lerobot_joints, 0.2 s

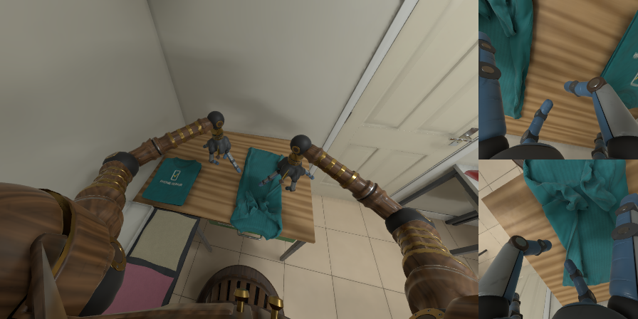R joints 45 56 -88 108 58 -102 40, 621 -144 961, 0 0 -100, 95 32 0, 44, tips 0 -32 179, 140 0 163, 0 32 179, -146 0 157. L joints 47 64 -86 94 64 -95 15, 708 238 970, 0 0 -100, -86 51 0, 40, tips 0 30 179, 145 0 159, 0 -30 179, -145 0 159. Torso joints 454. Base. Head 11 49. Camera 115 15 1695, 64 12 -76, 18 -98 0
{"right_j1.pos": 45.0, "right_j2.pos": 56.1, "right_j3.pos": -87.6, "right_j4.pos": 107.8, "right_j5.pos": 57.5, "right_j6.pos": -101.6, "right_j7.pos": 40.2, "right_grip.pos": 22, "right_thumb_x.pos": 0.0, "right_thumb_y.pos": -31.7, "right_thumb_z.pos": 178.7, "right_index_x.pos": 139.8, "right_index_y.pos": 0.0, "right_index_z.pos": 163.0, "right_middle_x.pos": 0.0, "right_middle_y.pos": 31.6, "right_middle_z.pos": 178.8, "right_ring_x.pos": -145.6, "right_ring_y.pos": 0.0, "right_ring_z.pos": 157.5, "left_j1.pos": 46.7, "left_j2.pos": 63.9, "left_j3.pos": -86.4, "left_j4.pos": 94.2, "left_j5.pos": 64.0, "left_j6.pos": -95.0, "left_j7.pos": 14.7, "left_grip.pos": 20, "left_thumb_x.pos": 0.0, "left_thumb_y.pos": 29.8, "left_thumb_z.pos": 178.7, "left_index_x.pos": 144.6, "left_index_y.pos": -0.1, "left_index_z.pos": 158.9, "left_middle_x.pos": 0.1, "left_middle_y.pos": -29.7, "left_middle_z.pos": 178.6, "left_ring_x.pos": -144.8, "left_ring_y.pos": 0.0, "left_ring_z.pos": 158.7, "t1.pos": 453.8, "forward.pos": 0.0, "left.pos": 0.0, "turn_left.pos": 0.0, "pan.pos": 10.6, "tilt.pos": 49.0}

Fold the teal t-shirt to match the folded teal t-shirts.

{"right_j1.pos": 45.8, "right_j2.pos": 58.7, "right_j3.pos": -86.2, "right_j4.pos": 106.0, "right_j5.pos": 60.0, "right_j6.pos": -101.3, "right_j7.pos": 36.1, "right_grip.pos": 22, "right_thumb_x.pos": 0.0, "right_thumb_y.pos": -31.4, "right_thumb_z.pos": 178.6, "right_index_x.pos": 142.8, "right_index_y.pos": 0.0, "right_index_z.pos": 160.0, "right_middle_x.pos": 0.0, "right_middle_y.pos": 32.0, "right_middle_z.pos": 178.9, "right_ring_x.pos": -146.0, "right_ring_y.pos": 0.0, "right_ring_z.pos": 157.2, "left_j1.pos": 46.1, "left_j2.pos": 64.6, "left_j3.pos": -85.6, "left_j4.pos": 93.7, "left_j5.pos": 64.5, "left_j6.pos": -95.5, "left_j7.pos": 14.5, "left_grip.pos": 20, "left_thumb_x.pos": 0.0, "left_thumb_y.pos": 29.3, "left_thumb_z.pos": 178.3, "left_index_x.pos": 146.4, "left_index_y.pos": -0.1, "left_index_z.pos": 157.0, "left_middle_x.pos": 0.1, "left_middle_y.pos": -30.1, "left_middle_z.pos": 178.8, "left_ring_x.pos": -146.4, "left_ring_y.pos": 0.0, "left_ring_z.pos": 157.9, "t1.pos": 454.5, "forward.pos": 0.1, "left.pos": -0.1, "turn_left.pos": 0.0, "pan.pos": 10.6, "tilt.pos": 49.0}
